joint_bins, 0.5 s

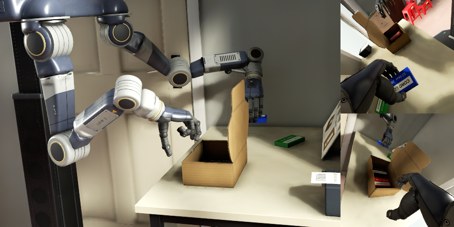R joints 7 8 10 113 48 -97 -56, 421 -141 147, 14 22 -97, 55 79 26, 76, tips 15 1 124, 24 93 125, 6 92 125, -10 40 67, -22 39 60. L joints 46 58 -37 41 66 -104 -104, 515 389 99, 0 0 -100, -6 100 0, 52, tips 15 -12 124, 21 -79 125, 4 -79 125, -13 -80 121, -27 -75 110. Torso joints 588. Base. Camera 817 -1288 498, -34 92 -21, 94 33 -7

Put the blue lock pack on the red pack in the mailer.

128 128 128 128 128 128 128 203 128 128 128 128 128 128 128 128 128 128 128 128 128 128 128 165 97 86 246 161 118 206 98 128 128 128 128 128 128 128 128 128 128 128 128 128 128 128 128 128 128 128
